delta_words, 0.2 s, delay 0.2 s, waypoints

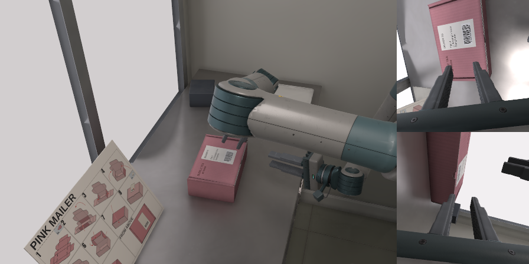R 216 930 1038, -80 15 59, -15 -99 4, 30. L 77 843 1034, -30 93 20, 90 35 -25, 40. Base. Camera 1051, -2 61 79, 100 4 0

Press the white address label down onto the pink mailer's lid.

done
